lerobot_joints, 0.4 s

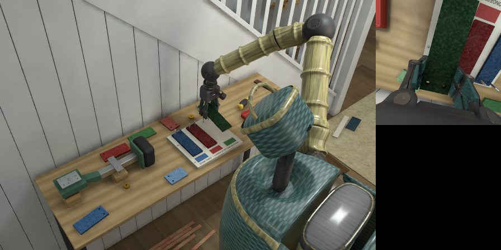R joints 149 44 12 113 -59 -54 40, 653 -398 95, 0 0 -100, 16 99 0, 54. Torso joints 579. Camera -238 686 1289, 51 -53 -68, -72 -69 1
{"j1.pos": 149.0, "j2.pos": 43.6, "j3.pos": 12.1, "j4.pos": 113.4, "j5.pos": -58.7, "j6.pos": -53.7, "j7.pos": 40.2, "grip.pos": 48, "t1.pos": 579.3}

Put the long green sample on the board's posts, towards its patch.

{"j1.pos": 151.0, "j2.pos": 44.0, "j3.pos": 10.0, "j4.pos": 117.1, "j5.pos": -60.1, "j6.pos": -52.4, "j7.pos": 42.1, "grip.pos": 40, "t1.pos": 579.4}
